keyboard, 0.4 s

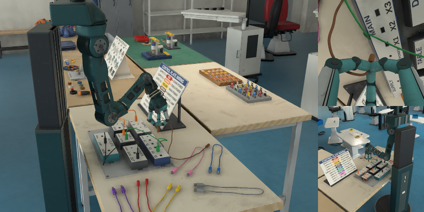R -1 805 1733, 3 100 2, -85 2 53, 0, tips 0 -10 137, 4 3 135, -8 5 136. Base. Camera 1744, 0 37 93, 100 0 0

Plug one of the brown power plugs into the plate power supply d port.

> a54 r3 w68 i3 q21 l3 thumb 0 2 -2 index -3 -1 -3 middle 2 -1 -3
